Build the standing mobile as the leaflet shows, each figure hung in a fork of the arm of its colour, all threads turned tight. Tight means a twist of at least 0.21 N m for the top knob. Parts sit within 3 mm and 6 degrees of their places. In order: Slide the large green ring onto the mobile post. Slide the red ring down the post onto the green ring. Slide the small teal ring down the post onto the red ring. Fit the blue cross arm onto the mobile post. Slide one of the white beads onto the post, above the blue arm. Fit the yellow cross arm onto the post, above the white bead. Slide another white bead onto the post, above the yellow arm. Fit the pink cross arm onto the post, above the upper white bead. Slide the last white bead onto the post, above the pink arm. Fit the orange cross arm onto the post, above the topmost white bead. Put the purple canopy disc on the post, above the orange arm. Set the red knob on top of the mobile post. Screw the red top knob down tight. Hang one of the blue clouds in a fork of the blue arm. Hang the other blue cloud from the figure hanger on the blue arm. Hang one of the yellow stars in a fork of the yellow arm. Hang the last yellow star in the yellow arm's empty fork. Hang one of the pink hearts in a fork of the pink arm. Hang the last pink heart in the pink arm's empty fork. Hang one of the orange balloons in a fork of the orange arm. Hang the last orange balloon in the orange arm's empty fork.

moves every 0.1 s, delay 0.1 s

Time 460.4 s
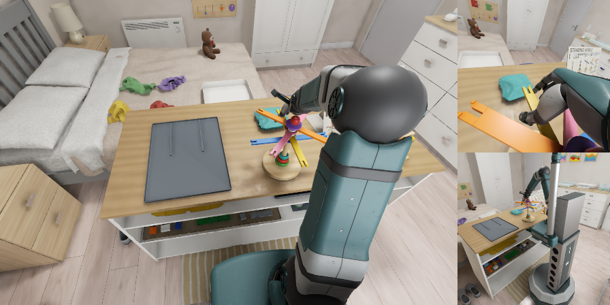C550 R555639414466591525561500579034t515514624i515581625m506543575e547544303 E494550

R504500500
R504500500
Ri499500500
hold
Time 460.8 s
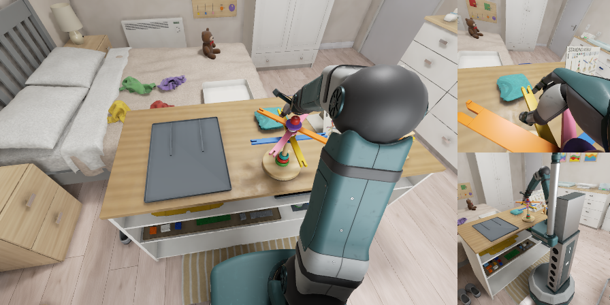C550 R557639414467591526562500579033t515514624i516579625m506543575e548544303 E494550

hold
R499500500
R498500500
R497500500
R497500500
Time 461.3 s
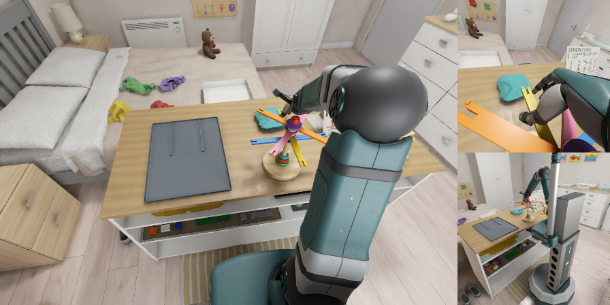C550 R556639414467591526562500579033t515514624i515579625m506543575e547544303 E494550

hold
R498500500500499500500
R497500499
R497500499
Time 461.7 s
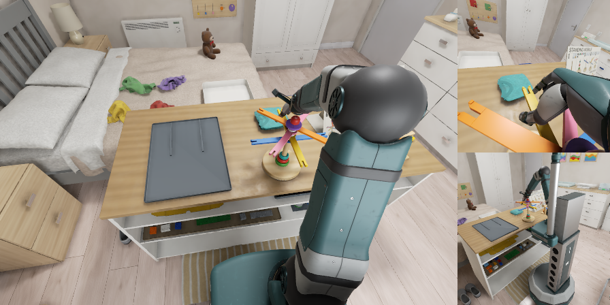C550 R556639414467591526561500579033t515514624i515580625m506543575e547544303 E495550

R497500500i501500500
hold
R497500500
R497500500500499500500
